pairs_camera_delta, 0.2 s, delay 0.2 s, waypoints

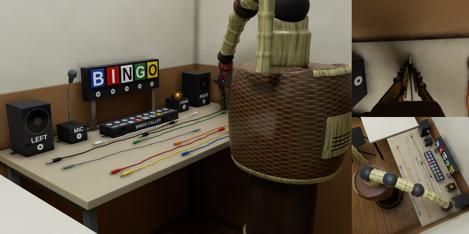R 276 -60 2105, 5 94 34, 75 19 -63, 12. Base. Camera 1308, 0 -96 -27

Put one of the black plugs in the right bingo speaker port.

position x=+3 y=-3 z=-4 rotation rx=-0.2 ry=+0.2 rz=-0.8 grip=-12 | base forward=+0 left=+0 turn_left=+0.0
